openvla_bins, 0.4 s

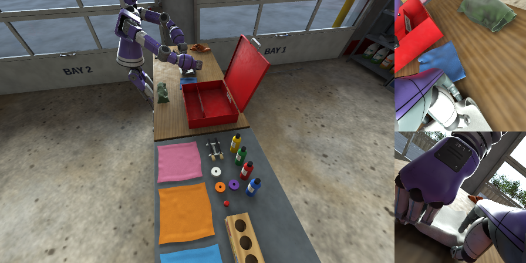R -33 -584 1596, -5 35 94, -17 -93 34, 18, tips 15 24 124, 15 70 125, 6 44 74, -10 40 66. L -133 -571 1585, -4 35 94, -18 -93 33, 18, tips 15 -24 124, 15 -70 125, 6 -43 74, -10 -40 66. Base. Camera 1734, -2 -64 -76

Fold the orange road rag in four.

130 134 117 128 128 128 56 128 127 128 129 129 128 128 128 128 128 128 128 129 131 118 128 128 128 55 128 129 128 128 126 128 128 128 128 128 128 128 128 128 128
